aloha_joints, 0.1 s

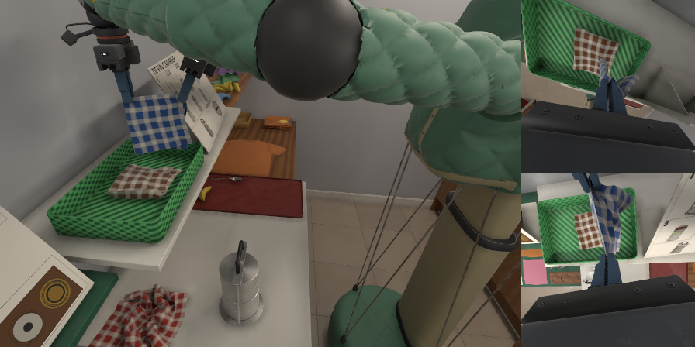R joints 94 11 -82 91 -112 89 -110, 837 190 609, 44 7 -89, 16 -99 0, 2. L joints 102 32 -95 70 99 -95 48, 967 213 608, -2 0 -100, 16 -99 0, 6. Torso joints 932. Base. Camera 574 843 827, 9 -84 -54, -99 -12 2
[1.773, 0.550, -1.656, 1.230, 1.733, -1.653, 0.837, 0.05, 1.634, 0.189, -1.436, 1.583, -1.956, 1.558, -1.926, 0.02, 0.932, 0.000, 0.000, 0.000]

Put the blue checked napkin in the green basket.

[1.760, 0.496, -1.657, 1.113, 1.718, -1.646, 0.776, 0.04, 1.629, 0.173, -1.442, 1.501, -1.963, 1.526, -1.984, 0.00, 0.934, 0.000, 0.000, 0.000]
